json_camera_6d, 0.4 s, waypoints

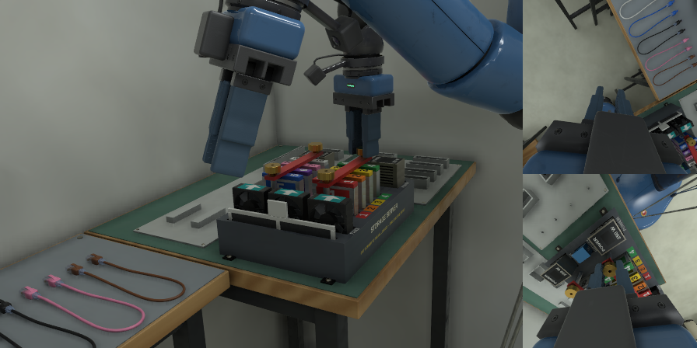R 173 -45 877, 7 96 29, 53 21 -82, 24. L -32 -16 454, -26 95 18, -29 -25 92, 25. Base. Camera 352, -7 -95 -29
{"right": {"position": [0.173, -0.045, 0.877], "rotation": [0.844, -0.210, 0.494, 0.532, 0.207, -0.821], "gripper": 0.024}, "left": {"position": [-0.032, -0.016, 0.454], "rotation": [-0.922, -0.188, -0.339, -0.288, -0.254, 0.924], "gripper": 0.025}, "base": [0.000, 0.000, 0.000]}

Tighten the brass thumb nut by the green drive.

{"right": {"position": [0.173, -0.044, 0.877], "rotation": [0.849, -0.209, 0.485, 0.523, 0.209, -0.826], "gripper": 0.039}, "left": {"position": [-0.031, -0.016, 0.454], "rotation": [-0.922, -0.188, -0.339, -0.288, -0.254, 0.924], "gripper": 0.025}, "base": [0.000, 0.000, 0.000]}
